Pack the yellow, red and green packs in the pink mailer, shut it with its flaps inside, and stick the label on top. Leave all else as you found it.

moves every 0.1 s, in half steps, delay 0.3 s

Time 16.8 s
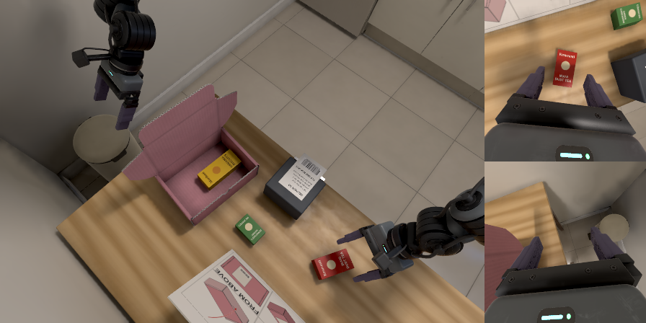C566 R422658347455581463436500577094e420602453 L566683266454587485469500595076e639579322

L491522498
L482544497
L478554496
L480554496
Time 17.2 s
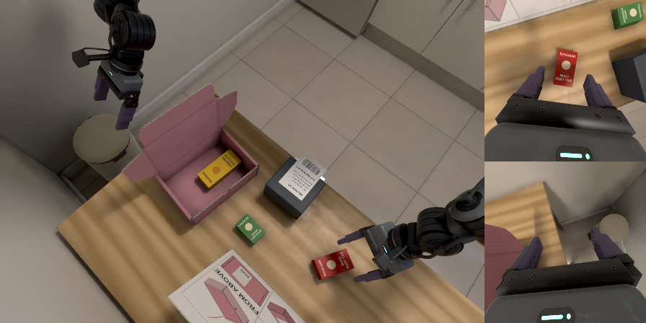C566 R422658347455581463436500577094e420602453 L565685266454588485469500595076e638581321

L486550496
L489542497
L493524498
hold
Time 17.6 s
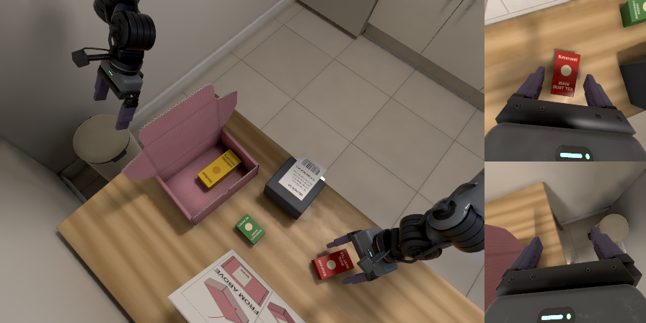C566 R422658347455581463436500577094e420602453 L561697265454588485469500595076e630588320

hold
L502500499500500500460
L500500500500500500460
L498500501500500500460
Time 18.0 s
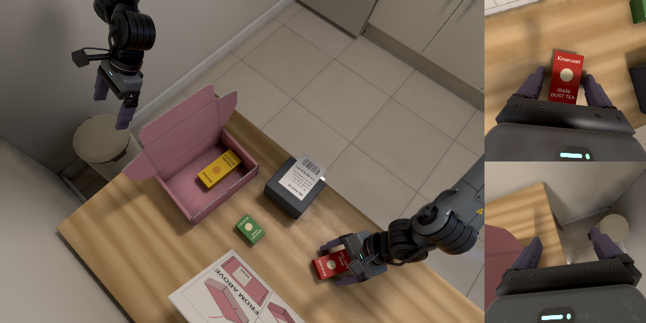C566 R422658347455581463436500577094e420602453 L560700264454588485469500595076e627590320

hold
L500500500500500500460
L500500500500500500460
L501502502500500500490
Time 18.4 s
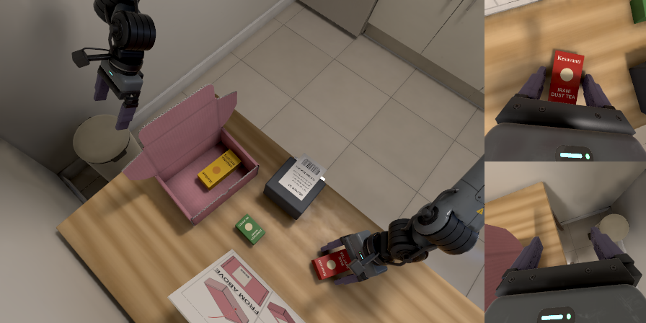C566 R422658347455581463436500577094e420602453 L560700264454588485469500595058e627590320

L501502502500500500490
L501502502500500500490
hold
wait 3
L502476501500496500500
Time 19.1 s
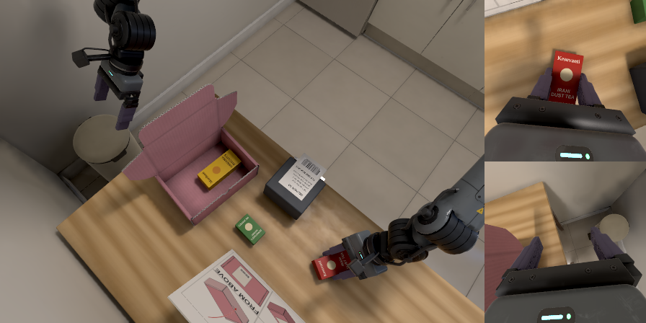C566 R422658347455581463436500577094e420602453 L560700264454588484469500595048e627590320

L505446503500492500500
L507418502501488502500
L498406509501486502500
L471420529500484500500
L443444548500486500500
